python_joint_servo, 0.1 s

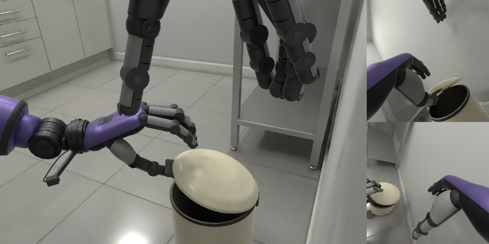R joints 5 -14 -33 128 -30 -100 16, 558 -40 781, 0 0 -100, 100 0 0, 168, tips 26 -18 216, 37 182 218, 7 183 219, -22 184 213, -49 181 180. L joints -20 7 -9 87 -5 27 8, 580 247 474, 77 -18 -62, -60 14 -79, 89, tips 26 -23 217, 37 -139 219, 7 -139 220, -22 -140 213, -48 -144 191. Torso joints 420. Camera 433 -385 932, 23 84 -48, 96 -29 -5
right.servo_j([0.088, -0.253, -0.584, 2.230, -0.523, -1.749, 0.278])
right.gripper.move(0.168)
right.move_thumb(0.026, -0.018, 0.216)
right.move_index(0.037, 0.182, 0.218)
right.move_middle(0.007, 0.183, 0.219)
right.move_ring(-0.022, 0.184, 0.213)
right.move_little(-0.049, 0.181, 0.180)
left.servo_j([-0.347, 0.121, -0.152, 1.519, -0.095, 0.473, 0.133])
left.gripper.move(0.089)
left.move_thumb(0.026, -0.023, 0.217)
left.move_index(0.037, -0.139, 0.219)
left.move_middle(0.007, -0.139, 0.220)
left.move_ring(-0.022, -0.140, 0.213)
left.move_little(-0.048, -0.144, 0.191)
torso.move(0.420)

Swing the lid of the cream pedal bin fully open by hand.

right.servo_j([0.088, -0.252, -0.584, 2.230, -0.524, -1.749, 0.278])
left.servo_j([-0.350, 0.123, -0.154, 1.609, -0.094, 0.412, 0.135])
left.gripper.move(0.088)
left.move_thumb(0.027, -0.025, 0.218)
left.move_index(0.037, -0.139, 0.220)
left.move_ring(-0.022, -0.141, 0.213)
